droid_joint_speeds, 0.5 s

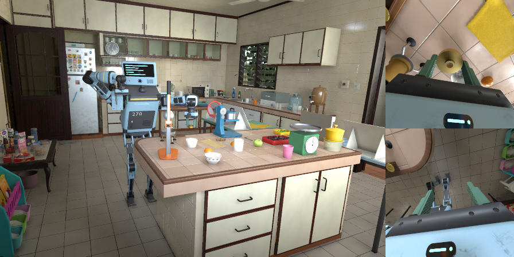R joints 16 134 46 123 140 -85 54, 339 -236 321, 0 1 -100, 0 -100 -1, 79. L joints 130 34 -101 62 -79 90 -29, 643 296 149, 0 1 -100, 83 55 1, 59. Torso joints 385. Base. Camera 2629 -630 603, -88 42 -21, 42 91 3

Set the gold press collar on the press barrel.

[0.00, 0.00, 0.00, 0.00, 0.00, 0.00, 0.00, 0.28, 0.25, -0.11, 0.11, 0.28, 0.15, 0.23, 0.85, 0.54, 0.000, 0.000, 0.000, 0.000]
